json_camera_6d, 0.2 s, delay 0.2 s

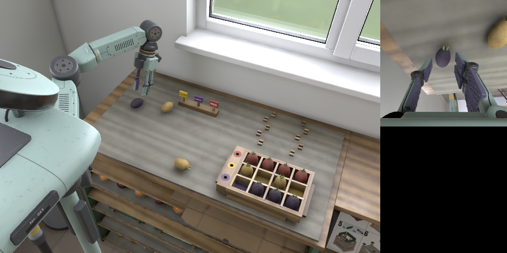R -204 -159 1474, -22 86 47, 78 44 -45, 44. Base. Camera 1014, 0 -71 -70
{"arm": {"position": [-0.204, -0.159, 1.474], "rotation": [0.594, -0.267, 0.759, 0.775, 0.443, -0.451], "gripper": 0.044}, "base": [0.000, 0.000, 0.000]}

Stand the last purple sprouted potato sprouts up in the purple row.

{"arm": {"position": [-0.206, -0.136, 1.493], "rotation": [0.594, -0.267, 0.759, 0.775, 0.443, -0.451], "gripper": 0.050}, "base": [0.000, 0.000, 0.000]}
